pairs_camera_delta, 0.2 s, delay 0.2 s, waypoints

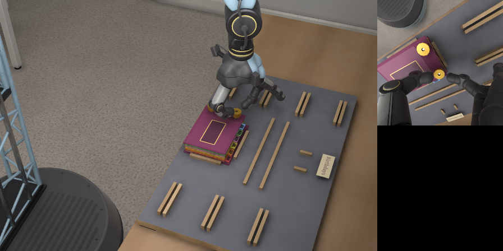R 126 -39 1420, 1 74 67, 82 -40 42, 27, tips 0 -26 158, 30 121 160, 0 24 161, -30 120 161. Camera 1002, -1 -74 -67

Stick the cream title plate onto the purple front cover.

position x=+26 y=+4 z=-25 rotation rx=+0.5 ry=+5.8 rz=+5.1 grip=+4 thumb thumb_x=+0 thumb_y=-2 thumb_z=+0 index index_x=+0 index_y=+3 index_z=-2 middle middle_x=+0 middle_y=+2 middle_z=-1 ring ring_x=+0 ring_y=+4 ring_z=-3
